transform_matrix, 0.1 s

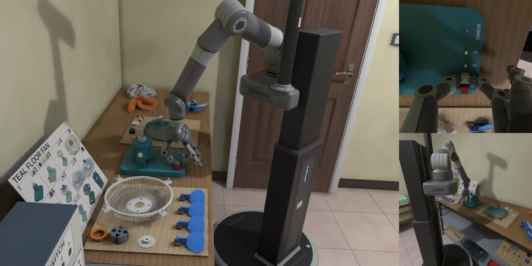R 229 442 52, -4 -3 -100, -70 -71 5, 14, tips 0 -21 175, 30 99 175, 0 16 177, -30 103 173. Base. Camera -748 1331 805, 63 -65 -42, -70 -71 6
matrix: 0.708 -0.705 -0.038 0.229 -0.706 -0.708 -0.028 0.442 -0.007 0.047 -0.999 0.052; gripper: 0.014; thumb: 0.000 -0.021 0.175; index: 0.030 0.099 0.175; middle: 0.000 0.016 0.177; ring: -0.030 0.103 0.173
base: 0.000 0.000 0.000

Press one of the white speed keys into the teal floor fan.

matrix: 0.708 -0.705 -0.038 0.229 -0.706 -0.707 -0.028 0.442 -0.007 0.047 -0.999 0.047; gripper: 0.000; thumb: 0.000 -0.007 0.170; index: 0.030 0.098 0.175; middle: 0.000 -0.005 0.167; ring: -0.030 0.109 0.169
